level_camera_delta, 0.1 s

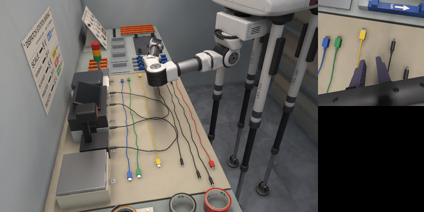R -84 747 1468, -24 90 37, 84 0 54, 23. Base. Camera 1649, -1 57 82, 100 2 0

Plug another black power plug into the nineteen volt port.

R519505527500520500500 B500500500
